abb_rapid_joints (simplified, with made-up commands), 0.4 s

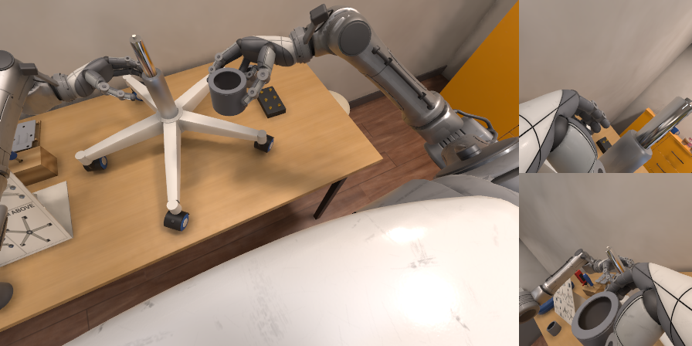R joints 14 49 -6 132 95 -59 47, 484 -143 333, -36 83 -42, 92 40 0, 67, tips 12 9 134, 25 91 135, 7 93 136, -11 47 60. L joints 50 25 -25 59 117 -70 5, 701 31 241, -57 -79 -23, -81 59 0, 73, tips 11 -6 134, 25 -93 135, 6 -97 135, -11 -96 130. Torso joints 737. Base. Camera 114 -29 696, 42 -21 -88, -44 -90 0
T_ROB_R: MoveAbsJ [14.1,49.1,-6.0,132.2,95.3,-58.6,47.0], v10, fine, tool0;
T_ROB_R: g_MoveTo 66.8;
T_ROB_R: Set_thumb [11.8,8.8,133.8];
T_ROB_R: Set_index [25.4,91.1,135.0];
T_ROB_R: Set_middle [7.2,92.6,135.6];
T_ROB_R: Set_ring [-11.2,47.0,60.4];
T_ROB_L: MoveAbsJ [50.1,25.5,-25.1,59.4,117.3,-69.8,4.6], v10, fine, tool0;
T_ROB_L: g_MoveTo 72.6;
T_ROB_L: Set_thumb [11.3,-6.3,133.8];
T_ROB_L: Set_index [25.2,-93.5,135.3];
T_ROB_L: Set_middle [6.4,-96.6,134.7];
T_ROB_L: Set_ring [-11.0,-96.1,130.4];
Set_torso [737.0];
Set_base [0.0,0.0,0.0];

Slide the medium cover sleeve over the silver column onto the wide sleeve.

T_ROB_R: MoveAbsJ [35.7,43.9,-13.8,117.1,96.8,-63.4,48.8], v300, fine, tool0;
T_ROB_R: g_MoveTo 51.9;
T_ROB_R: Set_thumb [11.7,32.8,131.0];
T_ROB_R: Set_index [24.3,79.6,134.1];
T_ROB_R: Set_middle [6.9,81.2,134.1];
T_ROB_R: Set_ring [-11.2,46.5,60.3];
T_ROB_L: MoveAbsJ [45.1,39.6,-24.1,76.5,120.2,-66.7,14.7], v300, fine, tool0;
T_ROB_L: g_MoveTo 98.4;
T_ROB_L: Set_thumb [8.7,7.5,133.2];
T_ROB_L: Set_index [25.1,-110.5,134.8];
T_ROB_L: Set_middle [6.4,-108.2,135.3];
T_ROB_L: Set_ring [-11.0,-108.8,131.2];
Set_base [0.0,-0.2,0.0];
